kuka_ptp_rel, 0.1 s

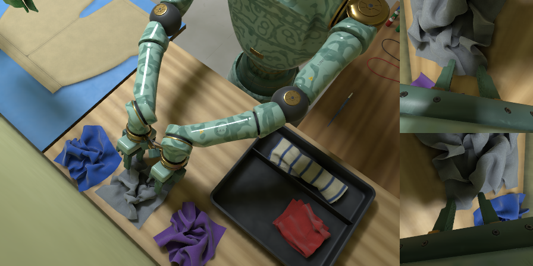R joints 92 -4 -82 32 84 -76 -29, 742 -43 25, 40 3 -92, 92 -2 40, 40. L joints 94 4 -89 42 88 -76 -25, 737 78 25, 40 1 -92, -92 1 -40, 39. Torso joints 214. Base. Camera 856 305 933, -32 -26 -91, -65 76 1

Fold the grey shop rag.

R: PTP_REL {A1 -0.24, A2 1.60, A3 -0.21, A4 3.49, A5 -0.06, A6 -1.18, A7 2.23}
R: GRIP(40.7)
L: PTP_REL {A1 -0.03, A2 1.13, A3 -0.16, A4 2.44, A5 -0.02, A6 -0.71, A7 1.56}
L: GRIP(39.4)
